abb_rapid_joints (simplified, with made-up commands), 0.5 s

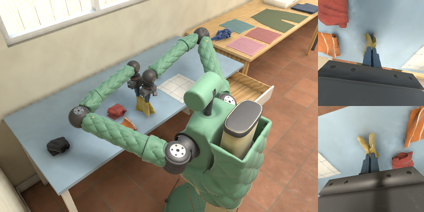R joints 122 40 -107 133 -78 77 -84, 545 -78 924, 14 0 -99, 13 99 2, 2. L joints 100 21 -88 106 108 -95 -101, 637 -90 924, -14 3 -99, -13 -99 -1, 3. Torso joints 460. Base. Camera -353 895 2031, 48 -58 -66, -78 -63 -1
T_ROB_R: MoveAbsJ [121.8,40.2,-106.6,133.3,-77.7,77.4,-83.7], v10, fine, tool0;
T_ROB_R: g_MoveTo 2.4;
T_ROB_L: MoveAbsJ [100.3,20.8,-87.8,105.9,108.4,-94.9,-101.4], v10, fine, tool0;
T_ROB_L: g_MoveTo 3.0;
Set_torso [459.8];
Set_base [0.0,0.0,0.0];

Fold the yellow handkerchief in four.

T_ROB_R: MoveAbsJ [120.4,48.1,-108.0,136.8,-81.0,73.8,-86.2], v100, fine, tool0;
T_ROB_R: g_MoveTo 0.0;
T_ROB_L: MoveAbsJ [101.3,14.9,-90.9,102.9,107.5,-96.1,-98.7], v100, fine, tool0;
T_ROB_L: g_MoveTo 6.0;
Set_base [0.0,0.1,0.0];
